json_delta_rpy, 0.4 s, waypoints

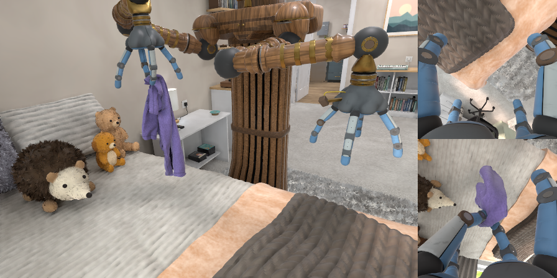R 697 -53 498, 0 0 -100, 40 92 -1, 2, tips 0 -8 180, 116 0 177, 1 13 180, -115 0 177. L 518 594 300, 0 0 -100, 0 -100 0, 195, tips 0 110 179, 110 0 179, 0 -110 179, -110 0 179. Base. Camera 1304 660 618, -74 -56 -37, -59 81 -7

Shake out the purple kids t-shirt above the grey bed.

{"right": {"position": {"x": 6.1, "y": 0.5, "z": -6.9}, "rotation": {"roll": 0.2, "pitch": 0.1, "yaw": -14.9}, "grip": 0.00, "thumb": {"thumb_x": 0.0, "thumb_y": 33.3, "thumb_z": -24.7}, "middle": {"middle_x": -1.2, "middle_y": -45.3, "middle_z": -37.6}, "ring": {"ring_x": 0.1, "ring_y": 0.0, "ring_z": 0.0}}, "left": {"position": {"x": 0.0, "y": 0.0, "z": 0.1}}}
